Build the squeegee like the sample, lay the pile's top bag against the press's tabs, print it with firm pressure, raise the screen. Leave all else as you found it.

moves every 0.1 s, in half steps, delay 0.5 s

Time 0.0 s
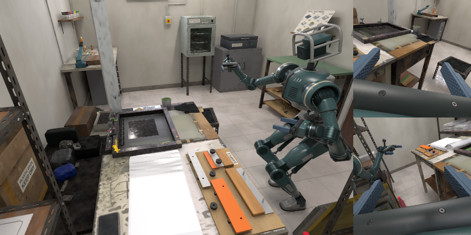C528 R598613643491507401401505510110e659659697 L619633484425507565566509575110e709679479

hold
R500496500 L500496500
R500484500e500484500 L500484500e500484500
R500470500e502470500 L500470500e500468502
R500458500e500458500 L500458500e500458500
R500450500e496454500 L500450500e498454496
R500448500e496452502 L500448500e499454494
R500456500e498458502 L500454500e498458498
R500460500e500460500 L500460500e500462500
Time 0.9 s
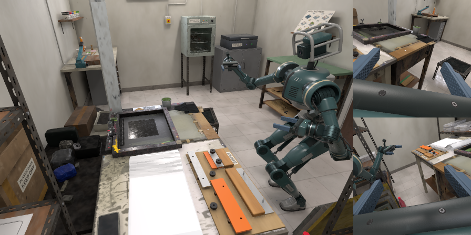C528 R598609643491507401401505510110e659656697 L619629484425507565566509575110e709675478

R500462500e500462500 L500464500e502462502
R500464500e502462500 L500464500e502462502
R500464500e502462500 L500464500e500462502
R500462500e500462500 L500462500e500462502
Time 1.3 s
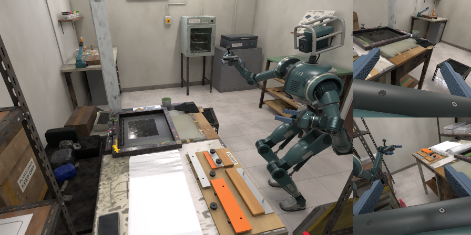C528 R598599643491507401401505510110e659646697 L619618484425507565566509575110e709665477

R500460500e500462500 L500462500e500462500
R500466500e502464500 L500466500e502464502
R500480500e506474499 L500478500e503472506
hold
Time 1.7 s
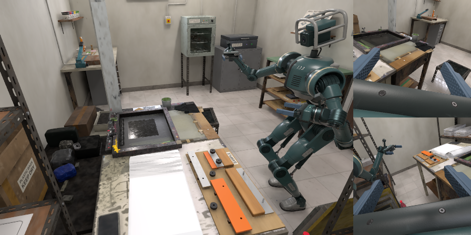C528 R598590643491507401401505510110e659637697 L619610484425507565566509575110e709657478

hold
hold
hold
hold
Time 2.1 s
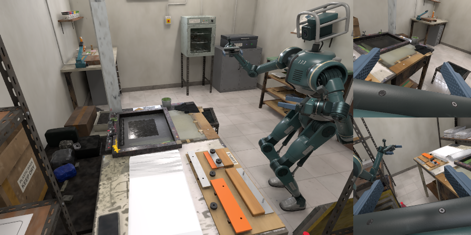C528 R598583643491507401401505510110e659630697 L619603484425507565566509575110e709649478

B501501500
B507503499
B516506498
B526509498
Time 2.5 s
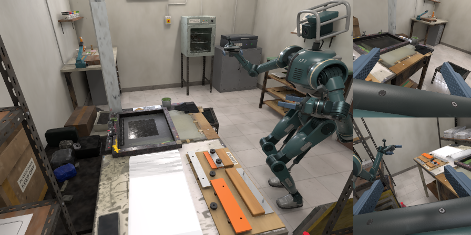C528 R598583643491507401401505510110e659630697 L619603484425507565566509575110e709649479

B535513497
L498502500 B542516496
B549519496
B555521495
B559522494
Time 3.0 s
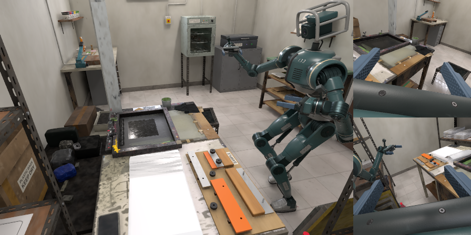C528 R594583642490507401401505510110e653630695 L615603483425507565566509575110e702649476

B561523494
B562523495
B562523495
B561523494
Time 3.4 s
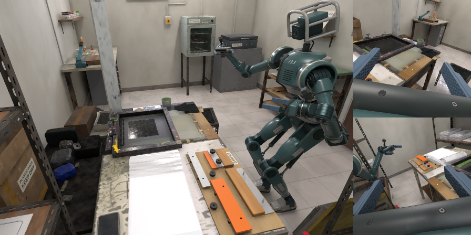C528 R572583636489507401401505511110e634630688 L590603476426507567567509574110e679649469

B558522494
B553520495
B547518496
B541516496
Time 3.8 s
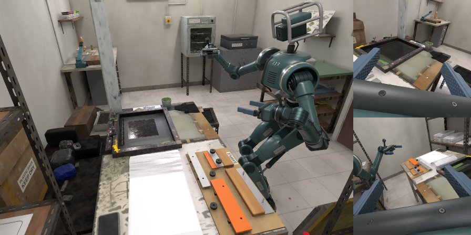C528 R548583629487507401401505513110e608629680 L564603470427507568568509573110e650649460

B533512497
B524509498
B514506499
B506502499
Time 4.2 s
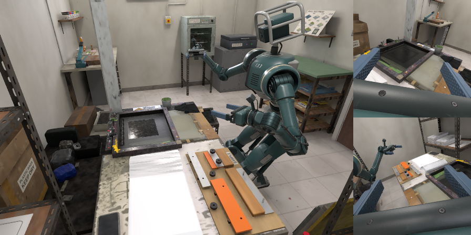C528 R523583623486507401401505514110e585629673 L537603463428507569569509572110e624649452

hold
hold
hold
hold
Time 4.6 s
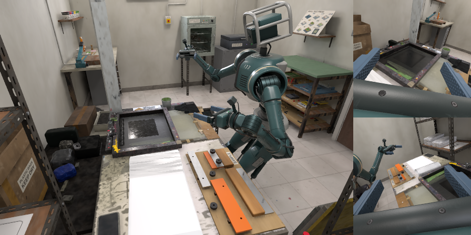C528 R510583620485507401401505515110e574629669 L522603460429507570570509571110e611649449

hold
hold
L495504509485498490500
L488508521468496478500
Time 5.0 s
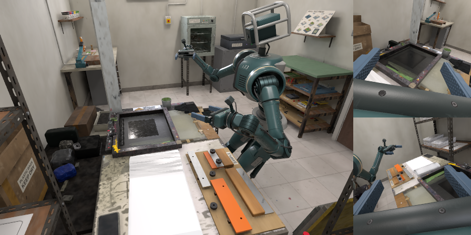C528 R510583620485507401401505515110e574629670 L522603460429507570570509571110e611649449

L485512528455494469500
L484514532448492464500
L484512532446492462500
L484510532446492462500
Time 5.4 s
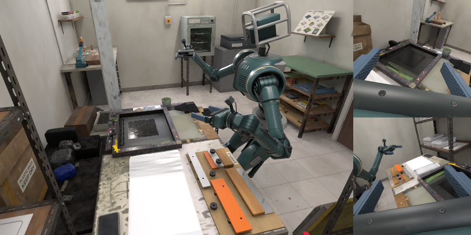C528 R510583620485507401401505515110e574630670 L521604461428512569570510571110e611647447

L484510530444492461500
L487508529444492461500
L487506529446492462500
L487502529448492464500
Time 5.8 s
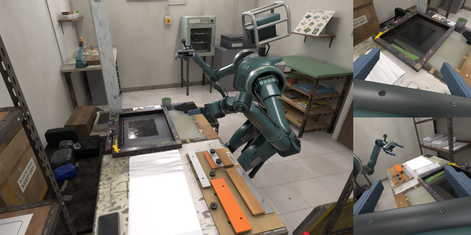C528 R510583620485507401401505515110e574630670 L517607469436559549570519568110e609628433

L491500525457494471500
L494500521470498479500e457372539
L496500518476500481500e481352558
L495496509476498485500e486360571
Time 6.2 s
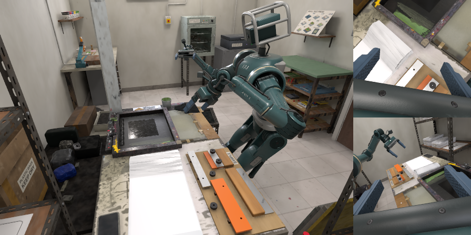C528 R510583620485507401401505515110e574630670 L514609475456589514573526563110e596593424

L495496509474496485500e473392575
L494500513474496481500e459418578
L497500512481498486500e467450557
Le487482523
